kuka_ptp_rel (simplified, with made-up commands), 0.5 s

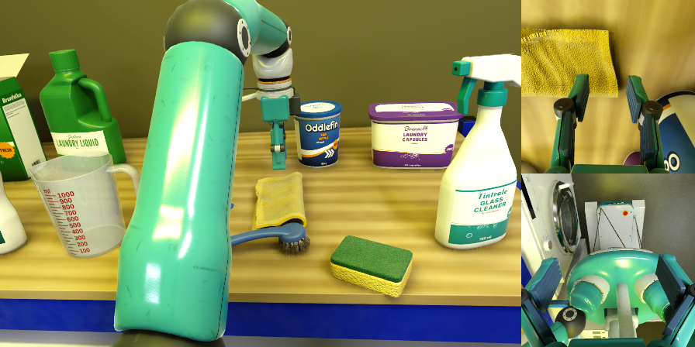R joints -44 41 44 -15 109 41, 436 47 236, 0 0 -100, 0 -100 0, 96. L joints 81 15 67 -3 78 100, 122 701 60, 0 0 -100, -2 100 0, 41. Torso joints 532. Camera 194 -23 361, -14 90 -42, 99 11 -9

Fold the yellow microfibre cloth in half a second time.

R: PTP_REL {A1 0.00, A2 0.03, A3 -0.05, A4 0.00, A5 0.03, A6 0.00}
L: PTP_REL {A1 0.15, A2 0.26, A3 4.13, A4 -0.03, A5 -4.39, A6 0.69}
